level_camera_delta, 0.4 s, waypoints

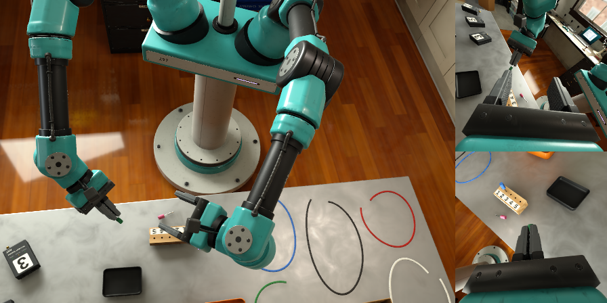R -174 972 358, 64 62 -45, -59 3 -81, 2. L -21 856 323, -85 28 45, 40 -23 89, 65. Camera 1046, 9 87 49, 99 -11 0

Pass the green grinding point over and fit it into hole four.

R548400508495501461498 L484453509521506530500
